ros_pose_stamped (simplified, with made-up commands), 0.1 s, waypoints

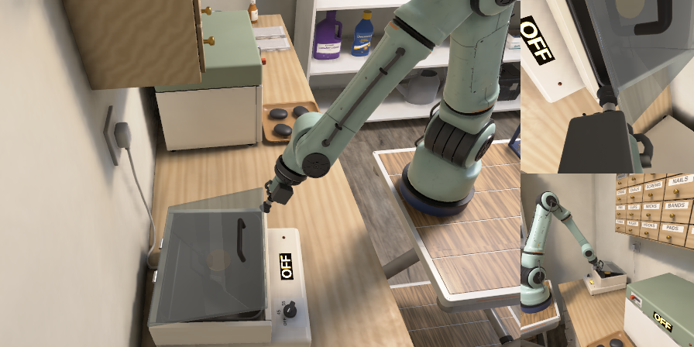R 713 23 187, 48 10 -87, 87 -13 47, 40. Camera 801 586 854, -10 -71 -70, -99 13 1
pose: {position: {x: 0.7127, y: 0.0226, z: 0.1873}, orientation: {x: 0.720, y: 0.646, z: 0.221, w: 0.126}}
gripper: {position: 0.0400}

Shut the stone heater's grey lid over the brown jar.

pose: {position: {x: 0.7045, y: 0.0229, z: 0.1447}, orientation: {x: 0.711, y: 0.662, z: 0.187, w: 0.145}}
